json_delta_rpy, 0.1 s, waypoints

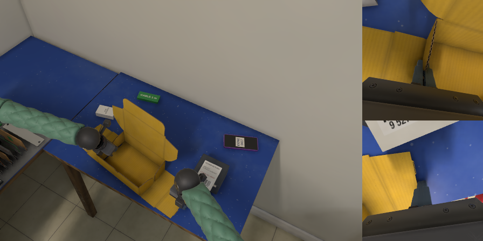R 680 -237 12, 0 0 -100, 1 -100 0, 0. L 716 162 18, 48 -3 -88, -6 -100 0, 2. Base. Camera 247 -460 1154, 53 33 -78, 57 -82 5

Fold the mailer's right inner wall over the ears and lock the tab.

{"right": {"position": {"x": -1.6, "y": 5.7, "z": 5.0}, "rotation": {"roll": -0.8, "pitch": -13.6, "yaw": -0.6}}, "left": {"position": {"x": -0.2, "y": -0.8, "z": -10.0}, "rotation": {"roll": 0.3, "pitch": 0.4, "yaw": 0.4}, "grip": 0.00}, "base": {"forward": -0.1, "left": 0.1, "turn_left": 0.0}}
